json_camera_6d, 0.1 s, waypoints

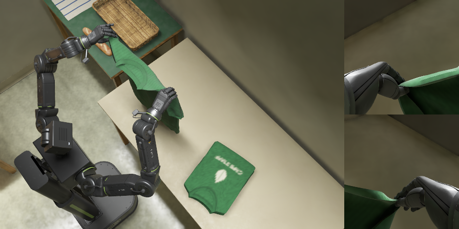R -8 -100 1469, 52 -46 72, 25 -73 -64, 0, tips 12 36 106, 22 42 105, 3 42 107, -11 38 103, -23 40 92. L -258 -351 1589, 81 -10 57, -43 55 71, 0, tips 14 -32 104, 17 -42 105, 5 -40 106, -11 -38 102, -23 -75 92. Base. Camera 2030, -4 -40 -92
{"right": {"position": [-0.008, -0.100, 1.469], "rotation": [-0.820, -0.509, 0.262, 0.247, -0.727, -0.640], "gripper": 0.000, "thumb": [0.012, 0.036, 0.106], "index": [0.022, 0.042, 0.105], "middle": [0.003, 0.042, 0.107], "ring": [-0.011, 0.038, 0.103], "little": [-0.023, 0.040, 0.092]}, "left": {"position": [-0.258, -0.351, 1.589], "rotation": [0.390, 0.828, -0.402, -0.432, 0.550, 0.714], "gripper": 0.000, "thumb": [0.014, -0.032, 0.104], "index": [0.017, -0.042, 0.105], "middle": [0.005, -0.040, 0.106], "ring": [-0.011, -0.038, 0.102], "little": [-0.023, -0.075, 0.092]}, "base": [0.000, 0.000, 0.000]}

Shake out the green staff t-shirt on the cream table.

{"right": {"position": [0.006, -0.071, 1.455], "rotation": [-0.808, -0.524, 0.270, 0.252, -0.722, -0.645], "gripper": 0.000, "thumb": [0.015, 0.060, 0.096], "index": [0.016, 0.029, 0.100], "middle": [0.004, 0.033, 0.102], "ring": [-0.010, 0.039, 0.103], "little": [-0.023, 0.041, 0.092]}, "left": {"position": [-0.256, -0.312, 1.570], "rotation": [0.359, 0.834, -0.418, -0.451, 0.547, 0.705], "gripper": 0.000, "thumb": [0.015, -0.049, 0.097], "index": [0.017, -0.033, 0.101], "middle": [0.004, -0.033, 0.102], "ring": [-0.011, -0.038, 0.102], "little": [-0.023, -0.073, 0.092]}, "base": [0.000, -0.001, -0.001]}
